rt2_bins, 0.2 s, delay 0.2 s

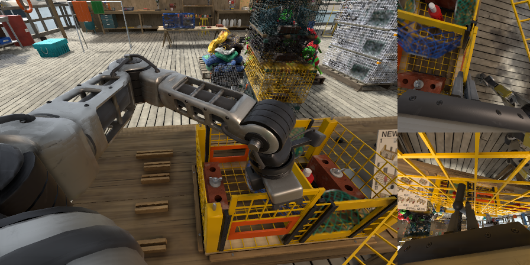R 337 -362 1077, 37 62 -69, -92 34 -19, 11. L 372 58 1009, 24 -24 -94, -71 -71 0, 5. Base. Head 40 38. Camera 107 55 1350, 60 51 -62, 64 -77 0

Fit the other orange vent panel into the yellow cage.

0 128 128 128 128 128 128 254 128 128 114 128 128 128 254 128 128 128 128 128
